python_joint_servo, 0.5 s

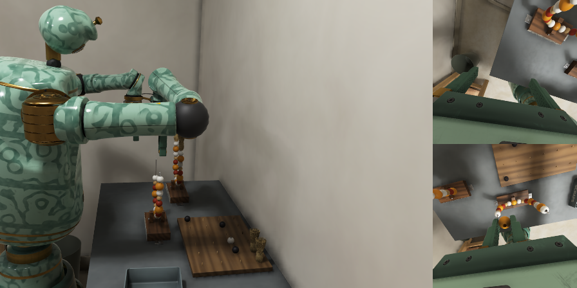R joints 102 18 -80 113 138 -123 145, 392 -28 247, 0 0 -100, -12 -99 0, 24. L joints 81 79 -63 133 135 -121 95, 360 333 215, 0 -1 -100, 1 -100 1, 110. Torso joints 276. Base. Camera 123 -1173 583, 35 90 -25, 94 -35 6
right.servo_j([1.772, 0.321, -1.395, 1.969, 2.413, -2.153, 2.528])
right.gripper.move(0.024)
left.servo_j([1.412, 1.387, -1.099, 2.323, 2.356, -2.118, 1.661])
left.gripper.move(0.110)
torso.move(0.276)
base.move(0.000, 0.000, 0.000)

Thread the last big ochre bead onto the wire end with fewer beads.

right.servo_j([1.753, 0.232, -1.411, 1.951, 2.365, -2.121, 2.575])
right.gripper.move(0.000)
left.servo_j([1.415, 1.390, -1.097, 2.325, 2.361, -2.119, 1.662])
torso.move(0.275)
